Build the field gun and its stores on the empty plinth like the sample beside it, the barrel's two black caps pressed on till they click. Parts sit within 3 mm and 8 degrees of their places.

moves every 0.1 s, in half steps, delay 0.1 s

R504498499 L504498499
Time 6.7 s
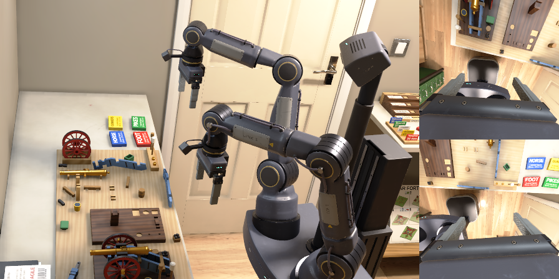C530 R507719689500600500465500594110e583673673 L528738589500600500465500594110e596674550

B500499504
B500495513
B500491526
B500486538
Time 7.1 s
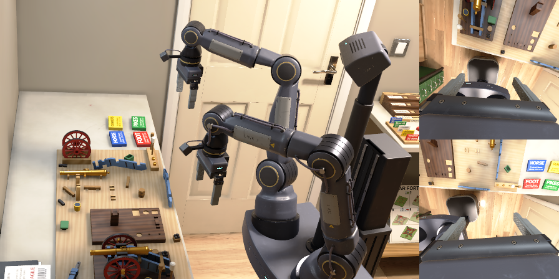C530 R505718687500600500462500593110e582673673 L529738588500600500462500593110e597674550

B501482549
B501479559
B501476566
B501474571
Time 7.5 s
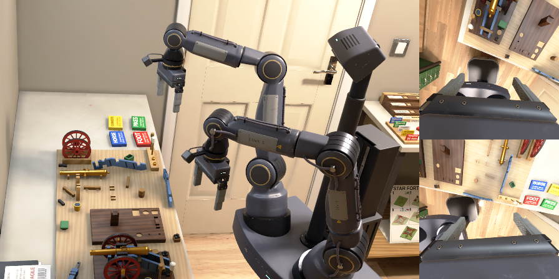C530 R490719675500600500448500586110e569673673 L529738581500600500448500586110e602674554

B501473576
L502500500 B501474575
B502474574
B502475569
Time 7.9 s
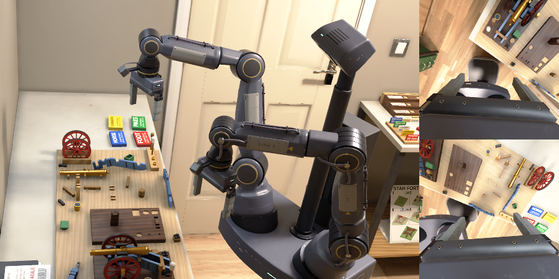C530 R473719655500600500430500572110e551673671 L532738571500600500430500572110e609674561

B501477563
B500480556
B500484546
B500489532
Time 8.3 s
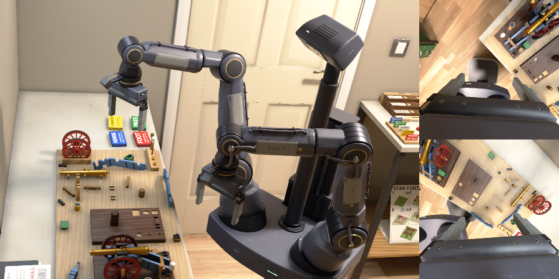C530 R463719636500600500418500558110e536673665 L536738564500600500418500558110e614674569

B500493520
hold
hold
hold
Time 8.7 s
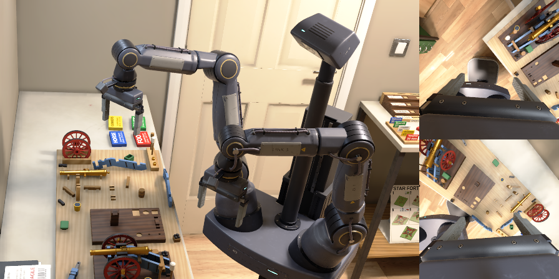C530 R461719630500600500416500554110e531673662 L538738562500600500416500554110e615674572

hold
hold
R504492513500500500497
R505488532
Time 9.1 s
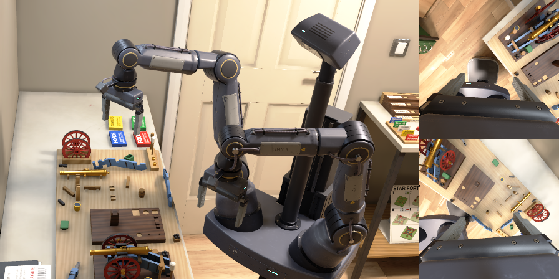C530 R461719630500600500416500554110e531673662 L537738563500600500416500554110e615674571

R507508554
R506536572500500500496
R505554578
R505560578500500502497
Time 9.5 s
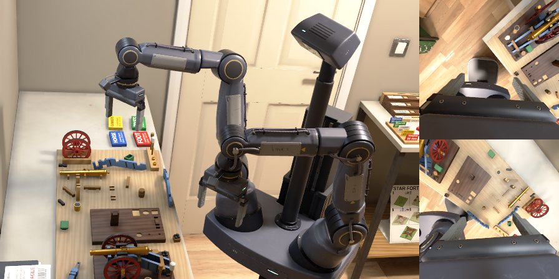C530 R461723643501600500416501554106e536672662 L538738563500600500416500554110e615674571

R507562578
R507564576500500500497
R504564574
R504566574502500500497
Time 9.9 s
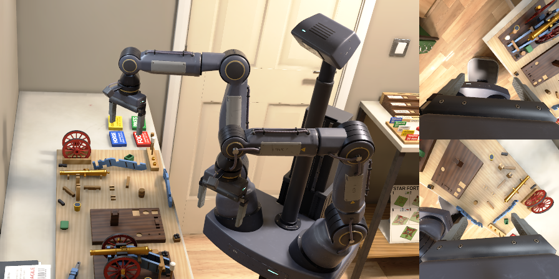C530 R462737659501600499416501554100e540671661 L538738563500600500416500554110e615674571

R506566574
R506566572500500502497
R506568570
R506572572500500500497
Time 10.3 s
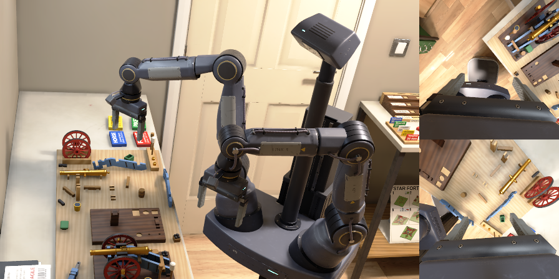C530 R462752675500600500416500554094e536672660 L538738563500600500416500554110e615674571

R505570568
R505570566500500502497
R505572564
R504572562502500502497
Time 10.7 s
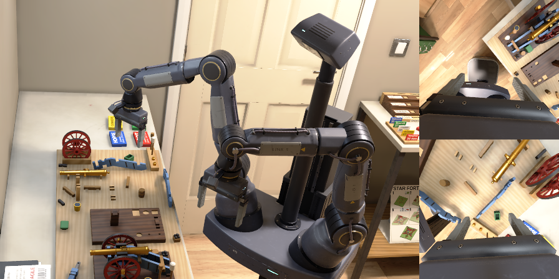C530 R462769690500600499416501554088e528674662 L538738563500600500416500554110e615674571

R505564552
R505556540500500500497
R504546526500500500500
R502536514500500500497
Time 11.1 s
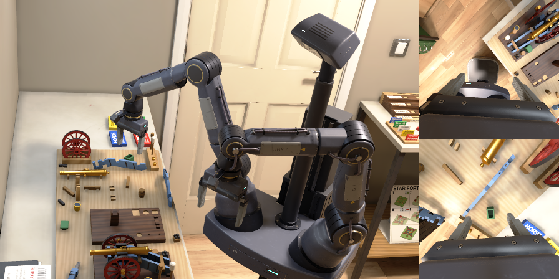C530 R463783701500600500416501554082e517678665 L538738563500600500416500554110e615674571

R503518506
R502504502500500502497
hold
R502498502500500500497
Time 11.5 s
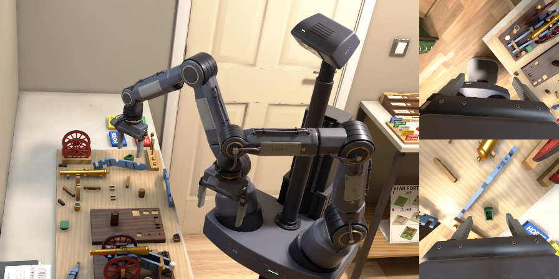C530 R463786702500600500415500553076e514680666 L538738563500600500416500554110e615674571

hold
R502498500500500500497
hold
R502498500500500500497
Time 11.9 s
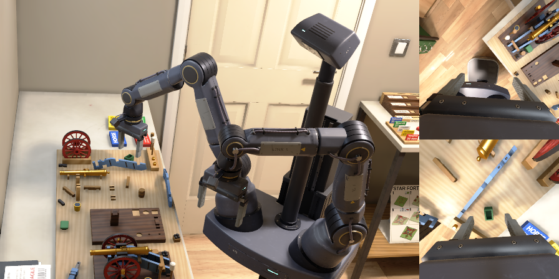C530 R463786702500600500415500553070e514680666 L538738563500600500416500554110e615674571

hold
R502498500500500500497
hold
R502498500500500500497
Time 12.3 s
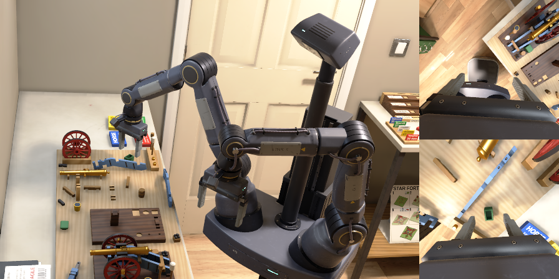C530 R463786702500600500415500553064e514680666 L538738563500600500416500554110e615674571

R502498502
R502498502500500502497
hold
R502498500500500500497
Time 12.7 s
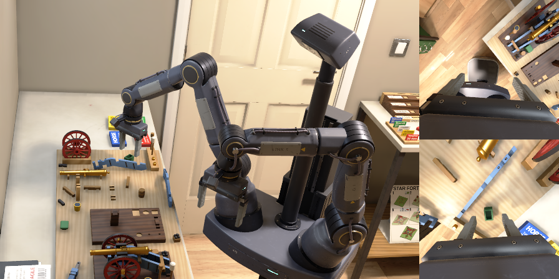C530 R463786702500600500415500553058e514680666 L538738563500600500416500554110e615674571

R502498500
R502498500500500500497
hold
R502498502500500500497
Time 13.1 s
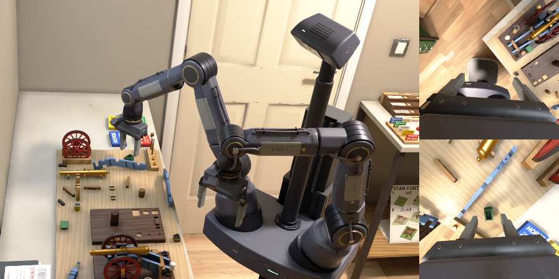C530 R463786702500600500415500553052e514680666 L538738563500600500416500554110e615674571

hold
R502498500500500500497
hold
R504498499500500500497
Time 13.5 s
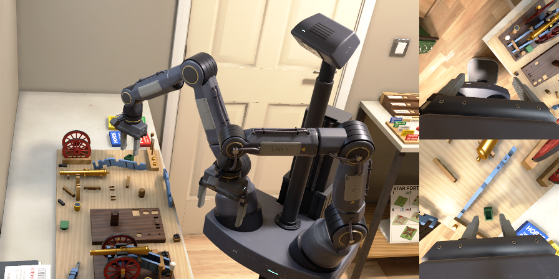C530 R462786702500600500415500553046e514680666 L538738563500600500416500554110e615674571

R504500501500500500490
R504514501
R504532499
R502536500
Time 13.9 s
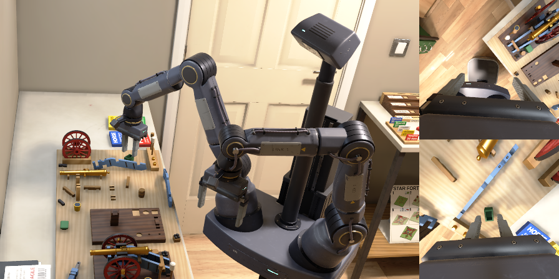C530 R463788702501600500415500553036e513680666 L538738563500600500416500554110e615674571

R502528500e488510512
R502518500
R502506502500500502500
hold
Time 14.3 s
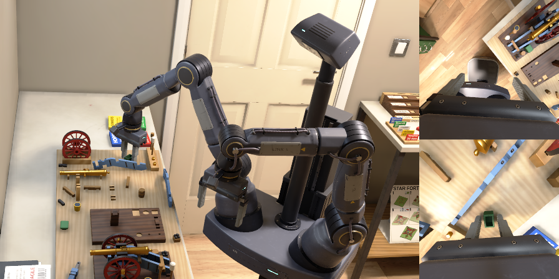C530 R463794702500600500415500553036e510683668 L538738563500600500416500554110e615674571

R502496500500500500464
hold
R502498502
hold
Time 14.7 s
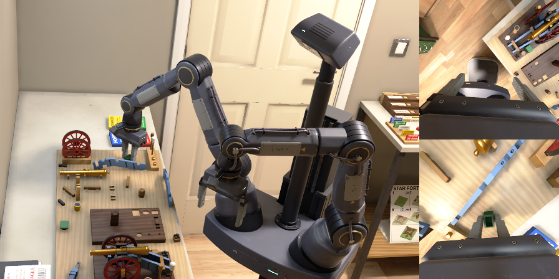C530 R463794702500600500415500553022e510683668 L538738563500600500416500554110e615674571

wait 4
R504498499
hold
hold
R504476499500498502500
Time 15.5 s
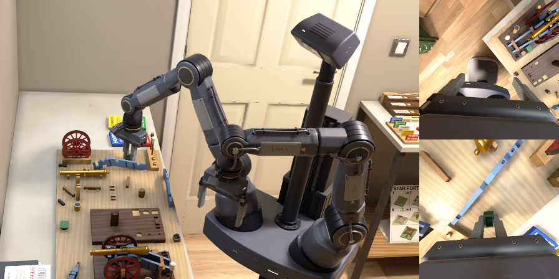C530 R463794702500600500415500553021e511683668 L538738563500600500416500554110e615674571

R505452495500496502500
R508432476500486500500
R509422456500476500500
R515428431500472500500
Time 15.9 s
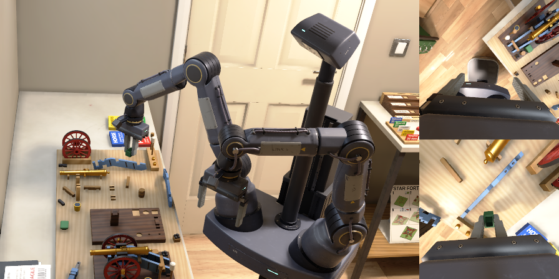C530 R464783698500600500412500547021e516679666 L538738563500600500416500554110e615674571

R518446412500472498500
R520466401500474498500
R521478395500476500500
R523490393498476500500
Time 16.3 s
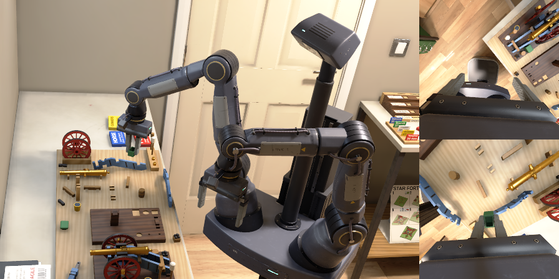C530 R467773679500600501404500528021e530673661 L538738563500600500416500554110e615674571

R523498395498478500500
R521506393500478500500
R521512393500478500500
R521518395498476500500
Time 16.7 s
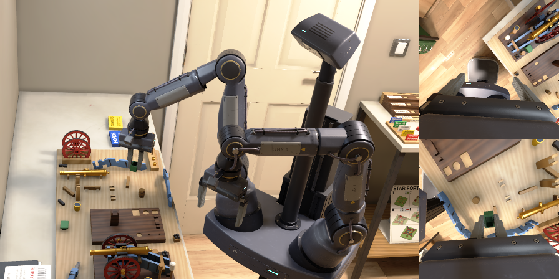C530 R472773656500600501401499512021e537671661 L538738563500600500416500554110e615674571

R521524395498476500500
R522530401498476500500
R519534408500474500500
R516536424500472500500
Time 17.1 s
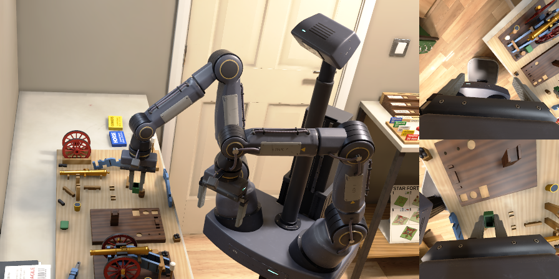C530 R476779634500600501400500493021e533673662 L538738563500600500416500554110e615674571

R513538441498474500500
R509534466498484500500
R506528485
R504516497
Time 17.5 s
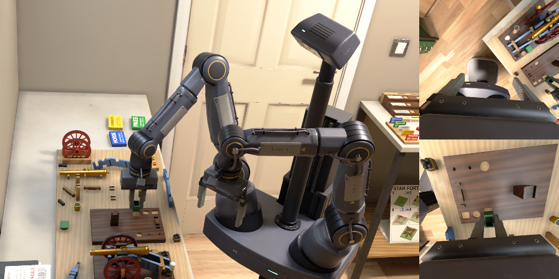C530 R478787623500600500402500478021e522675662 L537738562500600500416500554110e615674571

hold
R502498502
hold
R502498500500498500500
R504500499
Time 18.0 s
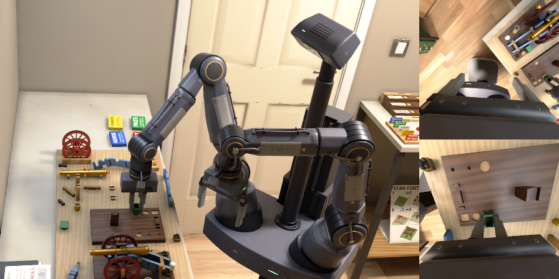C530 R478789623500600500402500478021e521676661 L538738563500600500416500554110e615674571

R504502501
R504504501
R502504502
R502504500
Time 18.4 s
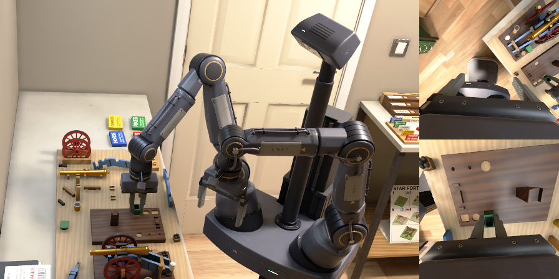C530 R479790623500600500403500477021e520676661 L538738563500600500416500554110e615674571

R502504500
R504504499
R504502501
R502500502
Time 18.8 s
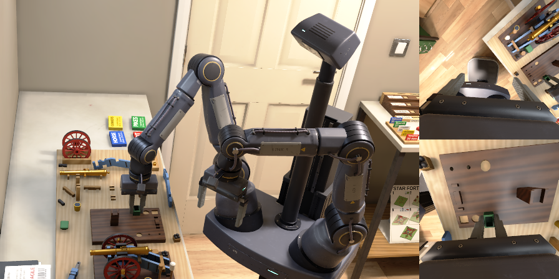C530 R479791623500600500403500477021e519677661 L538738563500600500416500554110e615674571

hold
hold
R502498500500500500510
R502498500500500500507
hold
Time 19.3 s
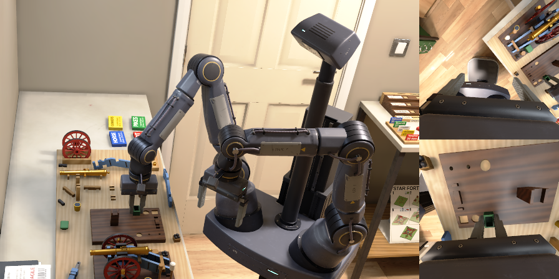C530 R479791623500600500403500477021e519677661 L538738563500600500416500554110e615674571

hold
R502492502
R504482501
R504474499
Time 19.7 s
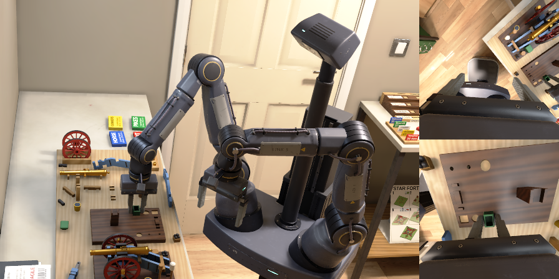C530 R479790623500600500403500477028e519677661 L537738563500600500416500554110e615674571

R502472500
R491470497
R476466490500502500500
R452466480500502500510
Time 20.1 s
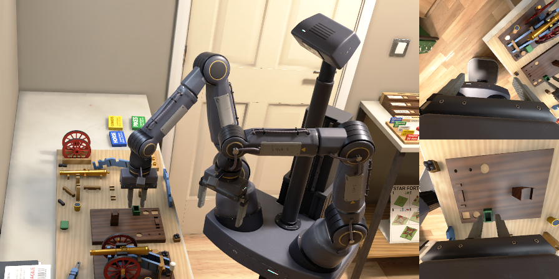C530 R477784622500600500403500477028e523675662 L538738563500600500416500554110e615674571

R430470469500502500500
R415476462500502500500e432530491
R408482459500504500500
R404488459
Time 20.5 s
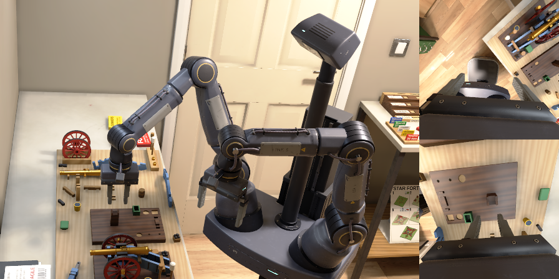C530 R461779615500600500402500479038e514679660 L538738562500600500416500554110e615674571

R408492459
R410500458500502502500
R410508458
R417520463498502502500
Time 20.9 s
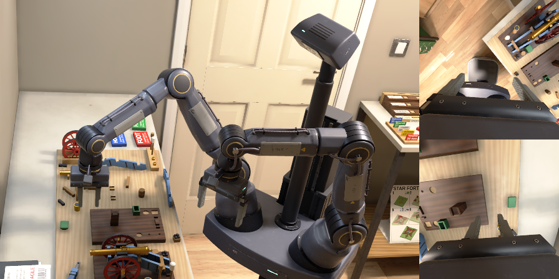C530 R440778606501600501402501481038e497689654 L538738563500600500416500554110e615675572

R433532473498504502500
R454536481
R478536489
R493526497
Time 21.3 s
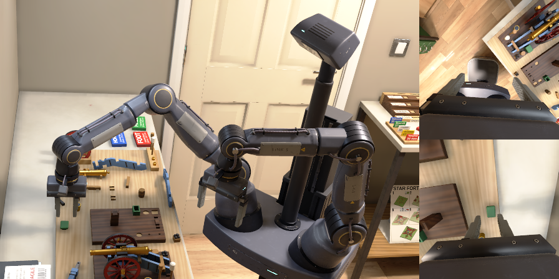C530 R427785600500600500401500483038e485700647 L537738563500600500416500554110e615674572

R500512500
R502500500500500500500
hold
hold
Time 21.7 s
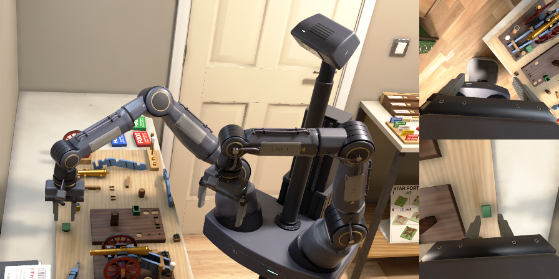C530 R427788599500600500402500483038e484702646 L538738563500600500416500554110e616674572

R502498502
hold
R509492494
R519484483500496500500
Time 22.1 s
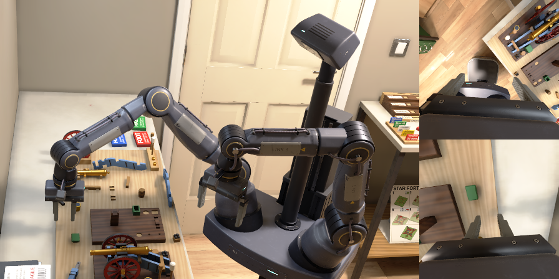C530 R427788599500600500402500483038e484702646 L538738563500600500416500554110e615674572

R529484469500494500500
R539492455500494500500
R539502455500494502500
R531510466500494502500
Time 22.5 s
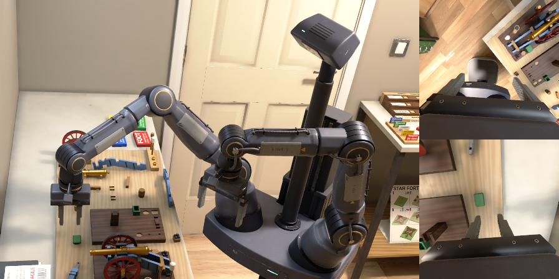C530 R433786592500600500402500479038e485700644 L538738563500600500416500554110e615674572

R519510483
R509506494
hold
hold
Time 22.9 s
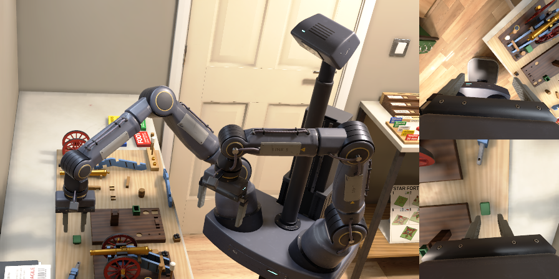C530 R436788588500600500403500477038e486700642 L537738563500600500416500554110e615674572

hold
R509488492
R515482483500500498500
R517492481
R514508486
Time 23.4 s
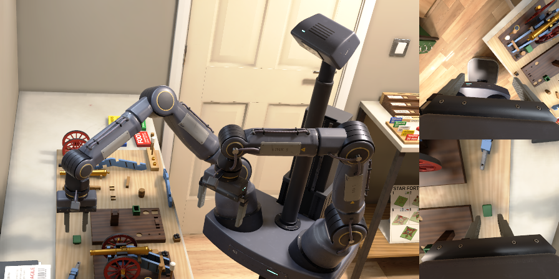C530 R438786586500600500403500477038e486699641 L538738563500600500416500554110e615674572

R509510492
hold
hold
hold
R502516502
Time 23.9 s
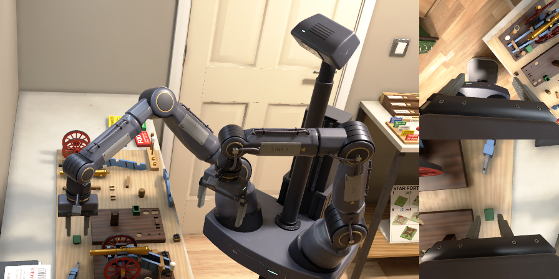C530 R439788584501600500403501477038e486700640 L538738563500600500416500554110e615674572

R502532502500502502500
R502532502
R502522502
R502512502
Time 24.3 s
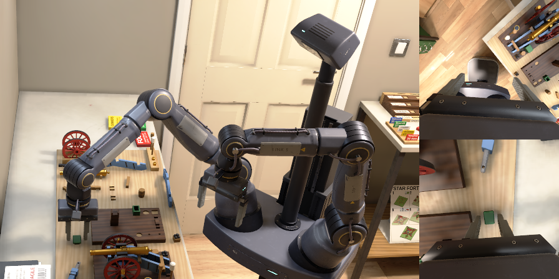C530 R439793585500600500403500478038e485701639 L537738563500600500416500554110e615674572

hold
hold
R504498499500500500462
hold
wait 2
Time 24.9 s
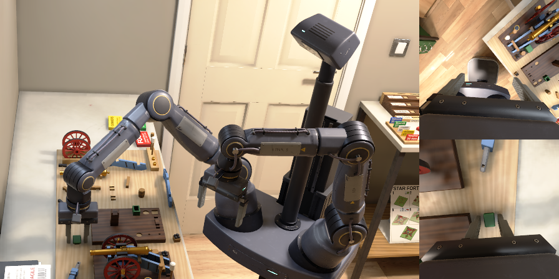C530 R439795585500600500403500478038e484702639 L538738563500600500416500554110e615674572

hold
hold
hold
hold
R503476504
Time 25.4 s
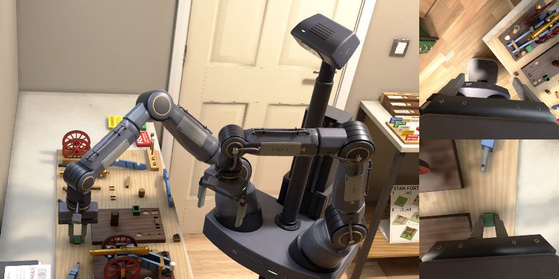C530 R439795585500600500403500478023e484702639 L538738563500600500416500554110e615674572

R507454507
R521432517e525466528
R538424532
R553430550
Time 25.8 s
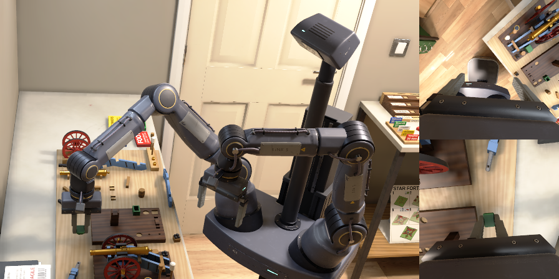C530 R442785587500600500403500478023e488698642 L537738562500600500416500554110e615674572

R567444560
R574458569
R579472572
R579488572
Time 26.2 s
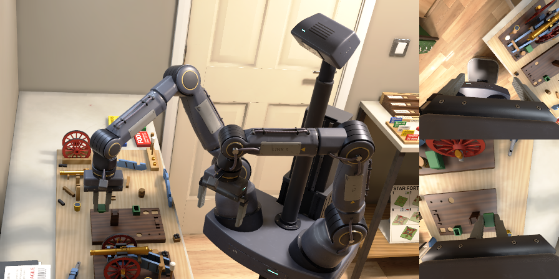C530 R456774601499600500403499478023e502685653 L538738563500600500416500554110e615674572

R579498574
R577512572
R572526565
R557540551
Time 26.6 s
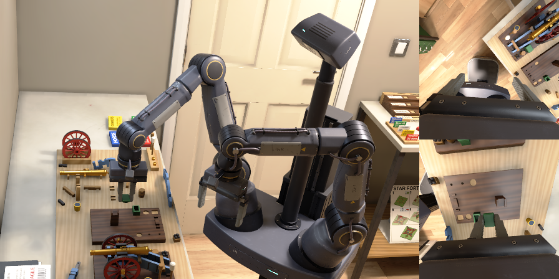C530 R472775616500600500403500478023e520676661 L538738563500600500416500554110e615674571

R538544534
R519542519
R507532507
R504516501
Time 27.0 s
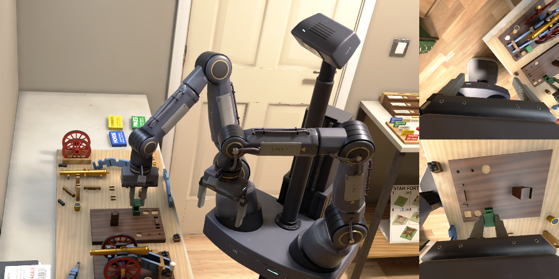C530 R479784623500600500403500478023e524675662 L538738562500600500416500554110e615674571

hold
hold
hold
R500500500
